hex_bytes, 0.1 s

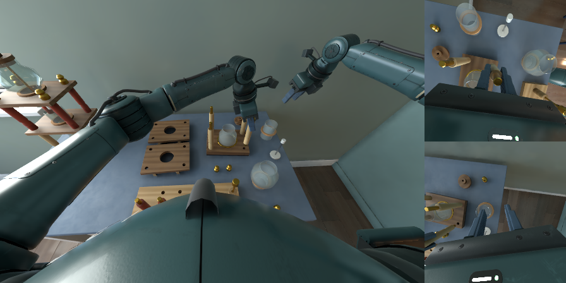R 319 328 506, -14 94 32, 92 0 39, 40. L 145 361 382, 34 94 -1, -3 0 -100, 21. Base. Head -3 50. Camera 532, 0 77 64, 100 0 0

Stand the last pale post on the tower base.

800800800800800800A1D7F97FB823800800800D85800800800800800
